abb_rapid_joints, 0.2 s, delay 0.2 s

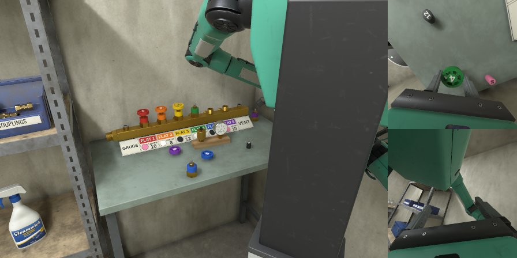R joints -39 1 -19 121 116 -88 50, 159 24 331, -13 79 60, 90 -16 41, 110. L joints 57 38 -96 93 61 -67 -13, 517 190 50, 0 0 -100, 97 26 0, 49. Torso joints 882. Base. Camera -581 -15 609, 77 45 -45, 49 -87 -2
T_ROB_R: MoveAbsJ [-38.8,1.0,-19.0,121.0,116.3,-87.7,49.6], vmax, fine, tool0;
T_ROB_R: g_MoveTo 110.0;
T_ROB_L: MoveAbsJ [57.2,38.1,-95.6,93.3,60.7,-67.0,-12.6], vmax, fine, tool0;
T_ROB_L: g_MoveTo 49.2;
Set_torso [881.8];
Set_base [0.0,0.0,0.0];

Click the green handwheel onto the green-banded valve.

T_ROB_R: MoveAbsJ [-38.8,1.1,-19.0,120.9,116.3,-87.7,49.5], vmax, fine, tool0;
T_ROB_L: MoveAbsJ [59.5,50.5,-94.3,101.9,63.5,-67.5,-8.8], vmax, fine, tool0;
T_ROB_L: g_MoveTo 39.5;
